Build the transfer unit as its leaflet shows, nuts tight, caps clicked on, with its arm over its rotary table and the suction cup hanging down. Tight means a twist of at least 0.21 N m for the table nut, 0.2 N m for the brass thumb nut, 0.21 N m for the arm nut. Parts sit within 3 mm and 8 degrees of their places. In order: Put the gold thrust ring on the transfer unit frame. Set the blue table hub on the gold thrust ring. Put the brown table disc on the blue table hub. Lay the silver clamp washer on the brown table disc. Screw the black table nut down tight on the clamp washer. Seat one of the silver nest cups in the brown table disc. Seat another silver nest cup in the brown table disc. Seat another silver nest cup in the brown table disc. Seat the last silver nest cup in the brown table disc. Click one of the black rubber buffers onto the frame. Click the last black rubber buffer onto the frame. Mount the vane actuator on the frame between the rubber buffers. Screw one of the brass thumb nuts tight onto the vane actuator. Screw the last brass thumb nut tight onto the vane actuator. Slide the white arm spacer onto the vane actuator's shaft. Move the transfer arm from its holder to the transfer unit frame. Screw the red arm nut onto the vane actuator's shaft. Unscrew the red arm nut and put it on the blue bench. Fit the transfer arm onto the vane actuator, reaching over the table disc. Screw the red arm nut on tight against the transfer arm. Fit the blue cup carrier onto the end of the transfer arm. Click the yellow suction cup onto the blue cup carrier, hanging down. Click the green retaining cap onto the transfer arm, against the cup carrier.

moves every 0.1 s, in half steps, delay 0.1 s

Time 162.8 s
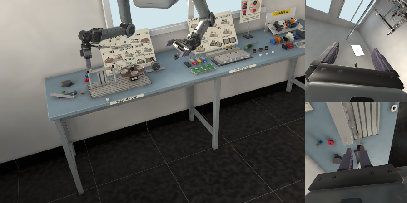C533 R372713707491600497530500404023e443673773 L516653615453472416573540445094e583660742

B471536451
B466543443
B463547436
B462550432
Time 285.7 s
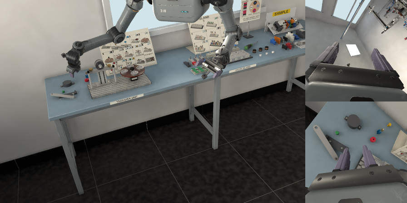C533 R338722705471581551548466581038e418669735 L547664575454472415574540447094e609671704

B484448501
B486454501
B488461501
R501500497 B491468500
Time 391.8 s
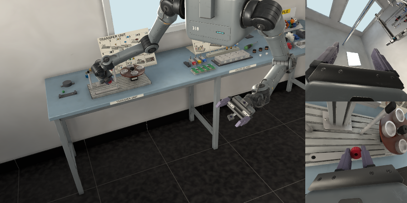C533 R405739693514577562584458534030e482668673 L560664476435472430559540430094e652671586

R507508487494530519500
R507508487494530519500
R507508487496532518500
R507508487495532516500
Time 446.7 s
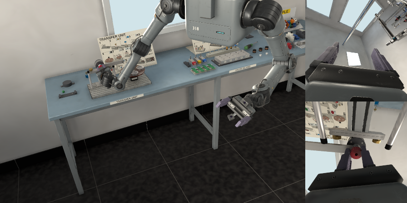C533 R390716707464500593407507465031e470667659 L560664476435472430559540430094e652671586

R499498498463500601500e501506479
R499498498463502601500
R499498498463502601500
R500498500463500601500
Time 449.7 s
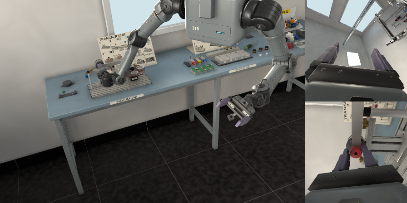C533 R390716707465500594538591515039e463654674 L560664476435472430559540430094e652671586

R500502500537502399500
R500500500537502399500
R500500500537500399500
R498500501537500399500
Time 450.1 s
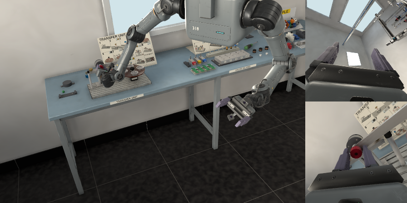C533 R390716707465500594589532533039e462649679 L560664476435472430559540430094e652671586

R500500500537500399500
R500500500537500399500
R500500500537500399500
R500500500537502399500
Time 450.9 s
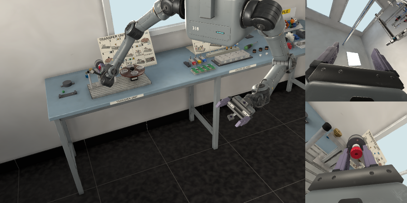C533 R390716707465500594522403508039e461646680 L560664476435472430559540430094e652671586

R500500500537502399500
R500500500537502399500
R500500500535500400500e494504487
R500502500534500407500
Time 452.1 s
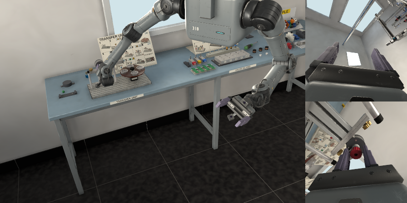C533 R390716707465500594423443471036e458648675 L560664476435472430559540430094e652671586

R500498500
hold
hold
R500498500487500540500
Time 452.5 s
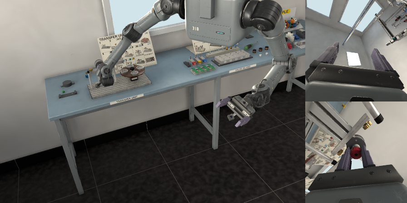C533 R390716707465501594423443471031e458647675 L560664476435472430559540430094e652671586

R500498500471500581500
R500498500465500596500
R500498500466500597500
R500500500466500597500
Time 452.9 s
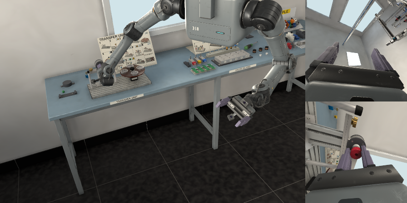C533 R390716707465501594477403492031e460646679 L560664476435472430559540430094e652671586

R500500500465500596500
R500500500465500596500
R500500500466500597500
R500500500465500596500
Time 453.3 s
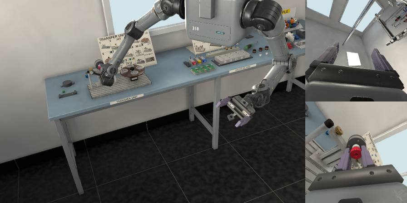C533 R390716707465500594547414518031e461646681 L560664476435472430559540430094e652671586

R500502500465500596500
R500502500465500596500
R500502500465500596500e504512489
R500502500465500596500
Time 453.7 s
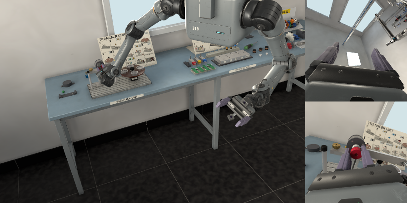C533 R390716708464500593590474534031e462647681 L560664476435472430559540430094e652671586

R499502498465500596500
R499502498465500596500
R497502499462500595500
R497502499464500594500
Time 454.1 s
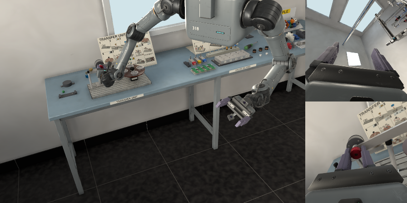C533 R391716708465500594581549531031e462650678 L560664476435472430559540430094e652671586

R497502499465500596500e507528474
R497502499463498597500
R497502499465498596500
R496500497465498596500
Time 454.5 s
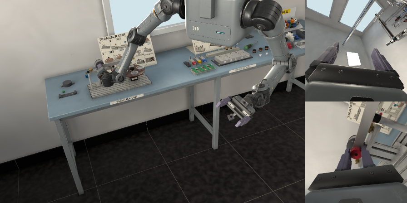C533 R391716708465500594526596510031e464655673 L560664476435472430559540430094e652671586

R496500497465498596500
R496500497465500596500
R496500497465500596500
R496498497465500596500
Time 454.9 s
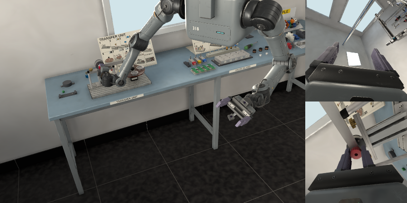C533 R391716708465500594455588483031e467662666 L560664476435472430559540430094e652671586

R496498497465500596500
R496498497465500596500
R497498499466500597500
R497498499466500597500
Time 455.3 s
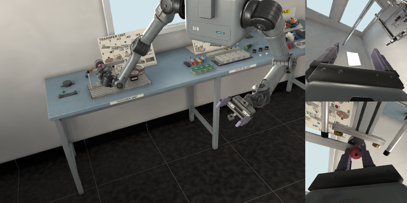C533 R390717708465501594410529466031e470666660 L560664476435472430559540430094e652671586

R499498498467500595500
R499498498470500584500
R499498498475500571500
R499498498481500556500
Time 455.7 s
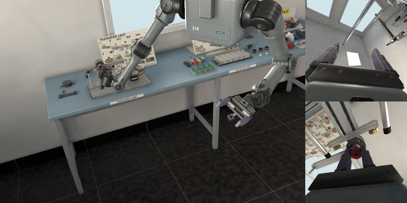C533 R390717708465500594413463467031e470668656 L560664476435472430559540430094e652671586

R499498498485500541500e499500494
R500498500491500522500
hold
hold
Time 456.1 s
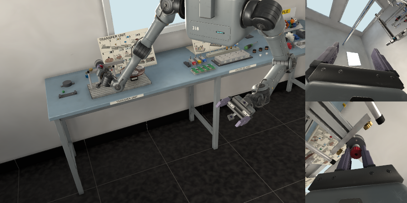C533 R390716708465500593421446470031e470668656 L560664476435472430559540430094e652671586

R499500498499500503510
R499500498499500503508
hold
hold
R500500500504500494500
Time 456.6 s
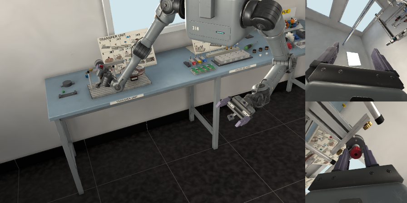C533 R390716707464500593422445471041e470668655 L560664476435472430559540430094e652671586

R501500502517500458500
R500500500531500420500e497494517
R500498500536500402500
R501500502539502398500
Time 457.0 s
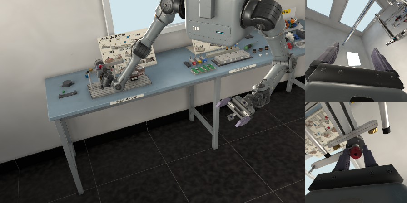C533 R390716708464500593407496464039e470667658 L560664476435472430559540430094e652671586

R500500500539502398500
R499500498537500399500e493486526
R498500501537500399500
R500500504539500398500e489478532
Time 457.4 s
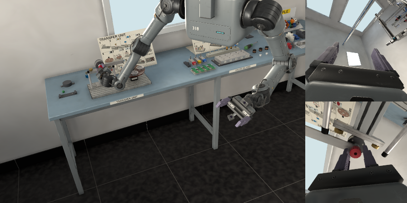C533 R390716708465500593434571475039e469664663 L560664476435472430559540430094e652671586

R500500500539500398500
R500498500539502398500
R500500500537502399500
R500500500537500399500
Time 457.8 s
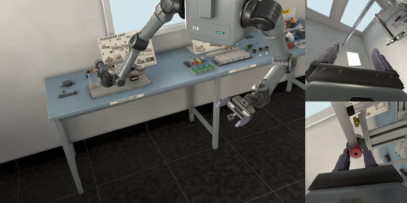C533 R390716708465500594505600502039e466659669 L560664476435472430559540430094e652671586

R500500500537500399500
R500500500537502399500
R498500501537502399500
R498500501535500404500
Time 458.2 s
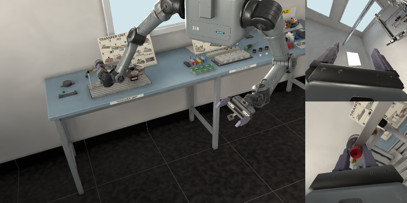C533 R390716708465500594572563527039e463652676 L560664476435472430559540430094e652671586

R500500500522500440500
hold
hold
hold
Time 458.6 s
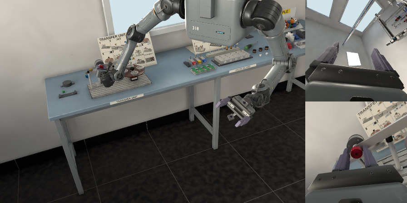C533 R390716708465500594586539532039e462650677 L560664476435472430559540430094e652671586

R509500478
R514502453498500501500
R505512437491500500500
R491524433483502502495
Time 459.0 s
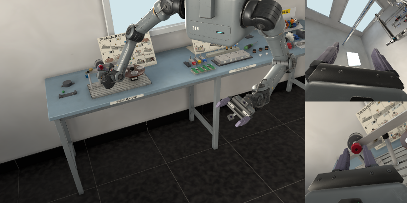C533 R392717699465503594586540531039e461650676 L560664476435472430559540430094e652671586

R479534426474504502500
R471540419468504503500
R466538414465504502500
R466536414464502500500
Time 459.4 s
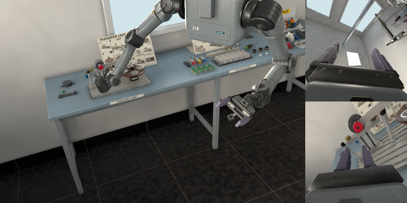C533 R386725681468523592586547518034e461656666 L560664476435472429559540430094e652671586

R469532415464502500500
R473528415464504500500
R475522414464506500500
R477518413466504499500
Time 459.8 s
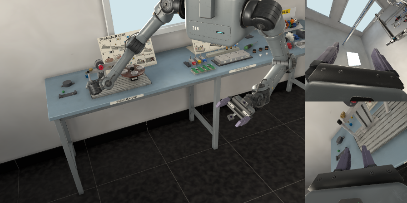C533 R380731663471547583587550502034e462661655 L560664476435472430559540430094e652671586

R479514412465504497500
R480512411465506497500
R481508409465506497500
R483504408466504495500
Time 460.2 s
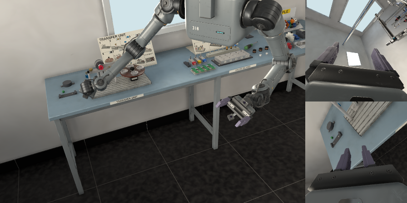C533 R375734643475568569587546486034e461663644 L560664476435472430559540430094e652671586

R486500409466506495500
R487498411468506494500
R488498428473504495500
R492498448480504496500
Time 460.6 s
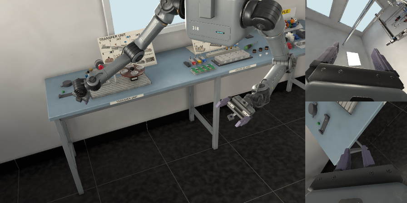C533 R372734624481583552588538472034e460662633 L560664476435472430559540430094e652671586

R496498469487502497500
R498498483
R499500494497500499500
hold
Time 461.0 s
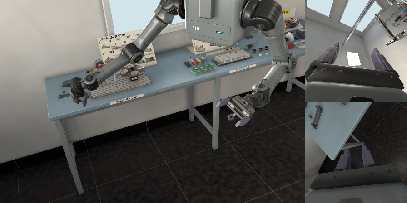C533 R372734620483587547589534469034e460661630 L560664476435472430559540430094e652671586

hold
hold
B500499500
B498495498
B496488496
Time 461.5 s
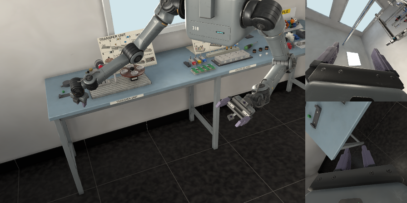C533 R372734620483587547589534469034e459661631 L559664477434472430559540430094e652671586

B494479493
B491470490
B488463487
B486456484
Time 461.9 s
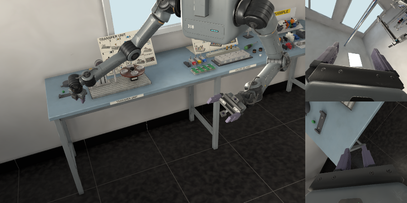C533 R365734637484587547588534466034e453661645 L548664488432472432556540428094e644671594

B484450482
B483444480
B481440479
B480437478
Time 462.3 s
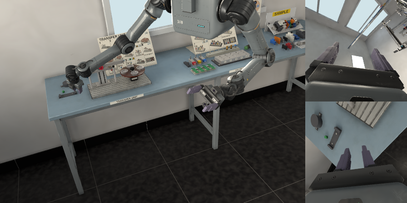C533 R353734671487587548586534461034e442661673 L527664511428472436552540425094e629671611

B479436477
B479435477
B479435477
B480437478
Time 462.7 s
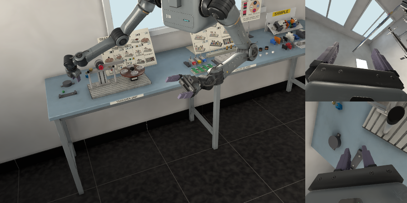C533 R342734711491587549583534455034e431661708 L505664540424472441547540421094e613671633

B481440479
B482444480
B483449482
B485455484
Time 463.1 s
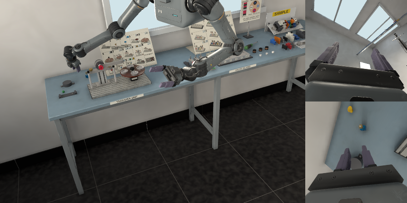C533 R335733748494587549580534450034e423661738 L487664567421472446542540419094e601671652

B488461486
B491468489
B493476492
B496485495
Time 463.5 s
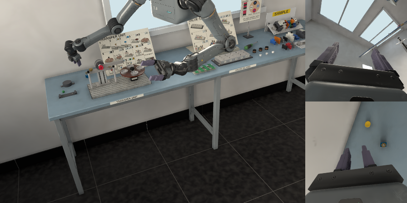C533 R332733769495587550578534447034e419661756 L477665582419472448539540417094e594671664

hold
hold
hold
hold
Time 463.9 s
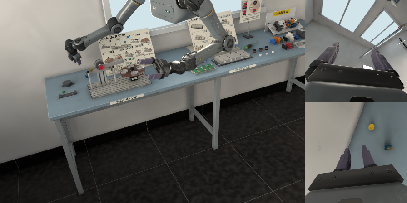C533 R332734770495587549578534447034e419661758 L476664583419472449539540417094e593671665

hold
hold
hold
R511508486487502500500
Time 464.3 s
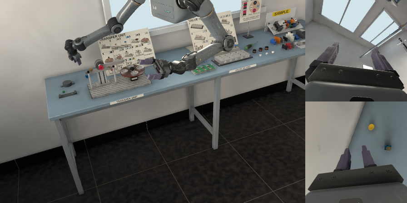C533 R332734770495587550578534447034e419661758 L476664583419472449538540417094e593671665

R521516474473502500500
R527518473470502499500
R529514477470504499500
R530510476470504499500
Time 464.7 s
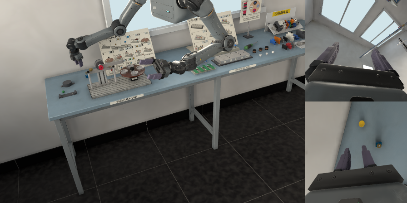C533 R337737765497595530577522440034e426668757 L476664583419472449539540417094e593671665

R534510474471504496500
R538516474471504496500
R538520474472506498500
R535522480477506498500
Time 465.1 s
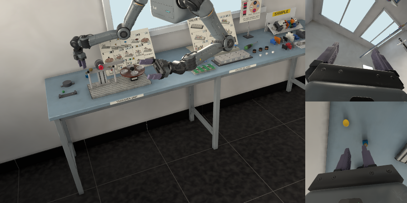C533 R345740759499600509575507434034e435673753 L476664583419472449538540417094e593671665

R524518486484502499500
R512512492490502498500
R507506496
R504502498498500501500
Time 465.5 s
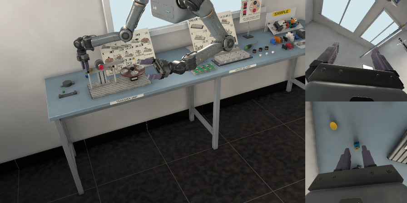C533 R348743757500600500573500432034e437675750 L476664583419472449539540417094e593671665

hold
hold
hold
R498520501
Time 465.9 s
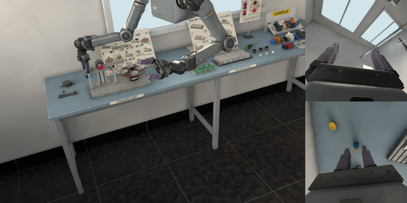C533 R349743757500600500574500432034e438675750 L476664583419472449538540417094e593671665

R498540501
R499546498
R499542498
R500542500
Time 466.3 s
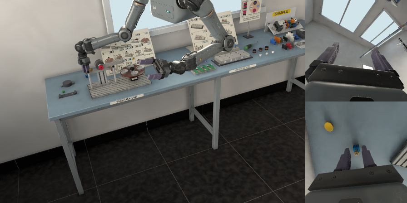C533 R348752757500600500574500432034e435674749 L476664583419472449539540417094e593671665

R501540502
R500528500
R500516500500500500500
hold
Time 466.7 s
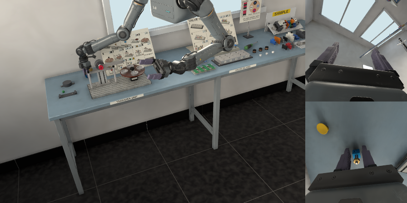C533 R349759757500600500574500432034e433672749 L476664583419472449539540417094e593671665

R500502500
R500500500500500500466
hold
hold
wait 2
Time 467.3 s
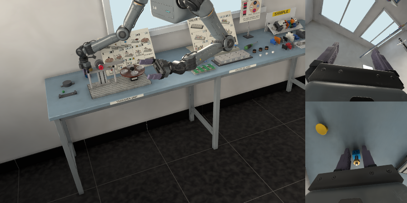C533 R349759757500600500574500432032e433672749 L476664583419472449538540417094e593671665

hold
hold
hold
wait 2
R500482496496504502500
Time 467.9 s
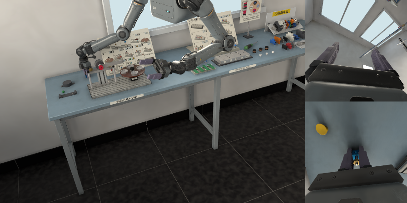C533 R349759757500600500574500432020e433672749 L476664583419472449538540417094e593671665

R499464489492508506500
R500460482484512512500
R501462475479518515500
R505456473476522514500
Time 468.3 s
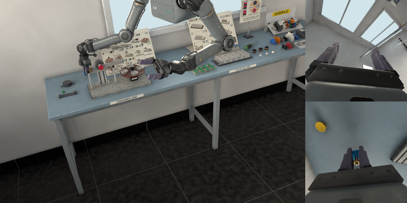C533 R349751753491599489567498426020e440676744 L476664584419472449539540417094e593671665

R507448474476524510500
R513440476478524504500
R519434475479526499500
R525428479484530495500
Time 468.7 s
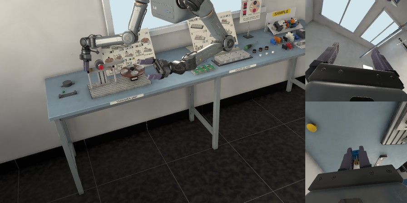C533 R352738748483595475552487415020e446677733 L476664583419472449539540417094e593671665

R529428481492532493500
R534432483496534493500
R538438486500536496500
R540446487503536501500
